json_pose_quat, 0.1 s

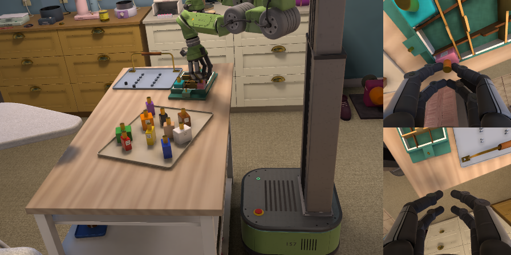R 437 -401 205, 0 0 -100, 94 -34 0, 14, tips 18 -15 146, 18 15 147, -18 15 146, -18 -14 146. L 372 -58 81, -21 15 -97, -56 -83 0, 12, tips 18 14 146, 18 -14 146, -18 -7 143, -18 6 143. Base. Camera 136 1559 768, 17 -85 -49, -99 -14 -9
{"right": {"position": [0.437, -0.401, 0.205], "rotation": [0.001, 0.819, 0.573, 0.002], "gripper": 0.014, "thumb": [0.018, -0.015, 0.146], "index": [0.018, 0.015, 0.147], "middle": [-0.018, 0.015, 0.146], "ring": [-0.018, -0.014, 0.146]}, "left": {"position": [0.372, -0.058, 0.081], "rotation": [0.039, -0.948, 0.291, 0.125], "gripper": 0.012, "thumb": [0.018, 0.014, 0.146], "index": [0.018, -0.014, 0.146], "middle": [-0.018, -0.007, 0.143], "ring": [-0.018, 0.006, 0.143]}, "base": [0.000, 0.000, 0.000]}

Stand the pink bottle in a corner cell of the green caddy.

{"right": {"rotation": [0.002, 0.819, 0.573, 0.002], "thumb": [0.018, -0.014, 0.146], "middle": [-0.018, 0.014, 0.147], "ring": [-0.018, -0.015, 0.146]}, "left": {"position": [0.372, -0.058, 0.091], "gripper": 0.014, "thumb": [0.018, 0.015, 0.146], "index": [0.018, -0.016, 0.146], "middle": [-0.018, -0.008, 0.143], "ring": [-0.018, 0.007, 0.143]}}
